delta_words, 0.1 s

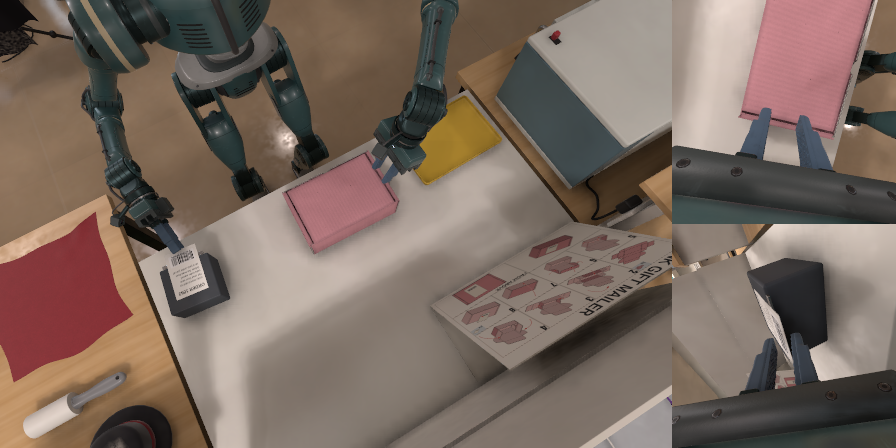R -414 885 233, 55 33 -77, -11 94 32, 18. L 71 817 387, -30 94 -17, -50 0 87, 30. Base. Camera 1826, -4 95 31, 100 4 0

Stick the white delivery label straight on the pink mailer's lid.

R right 4 down 4 near 8 tipaway 0 L right 0 B500500500
